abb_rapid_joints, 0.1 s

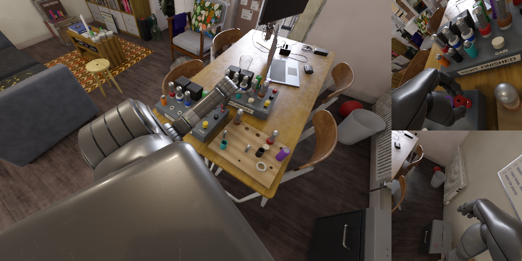R joints 114 38 -75 77 -102 94 -143, 554 -229 1335, 0 0 -100, 100 0 0, 96, tips 15 -12 123, 21 106 124, 4 106 125, -13 107 122, -28 104 102. L joints 14 27 7 91 1 -81 42, 471 481 854, 0 0 -100, -65 -76 0, 19, tips 16 -29 124, 24 -63 125, 7 -63 125, -10 -43 56, -22 -42 51. Torso joints 370. Base. Head 58 54. Camera 32 62 1452, 31 49 -81, 85 -53 0
T_ROB_R: MoveAbsJ [114.0,38.0,-75.1,76.6,-101.8,94.0,-143.1], vmax, fine, tool0;
T_ROB_R: g_MoveTo 96.0;
T_ROB_R: Set_thumb [14.9,-12.0,123.1];
T_ROB_R: Set_index [21.1,105.6,124.2];
T_ROB_R: Set_middle [3.9,106.3,125.3];
T_ROB_R: Set_ring [-12.5,106.7,121.6];
T_ROB_R: Set_little [-28.1,104.4,102.2];
T_ROB_L: MoveAbsJ [14.0,27.0,6.8,91.5,0.6,-80.5,42.0], vmax, fine, tool0;
T_ROB_L: g_MoveTo 18.6;
T_ROB_L: Set_thumb [15.6,-29.4,124.0];
T_ROB_L: Set_index [24.3,-62.7,125.3];
T_ROB_L: Set_middle [6.7,-63.4,125.0];
T_ROB_L: Set_ring [-10.0,-43.4,55.6];
T_ROB_L: Set_little [-21.9,-42.2,50.7];
Set_torso [369.8];
Set_base [0.0,0.0,0.0];
Set_head [57.8,54.4];

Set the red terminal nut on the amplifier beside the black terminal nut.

T_ROB_L: MoveAbsJ [14.0,26.9,6.8,90.7,0.7,-79.7,42.1], vmax, fine, tool0;
T_ROB_L: g_MoveTo 3.3;
T_ROB_L: Set_thumb [16.9,-42.5,120.3];
T_ROB_L: Set_index [23.1,-56.2,122.9];
T_ROB_L: Set_middle [6.3,-57.2,122.6];
T_ROB_L: Set_ring [-10.2,-43.7,55.5];
T_ROB_L: Set_little [-21.4,-41.8,51.0];
Set_base [0.1,0.0,0.0];
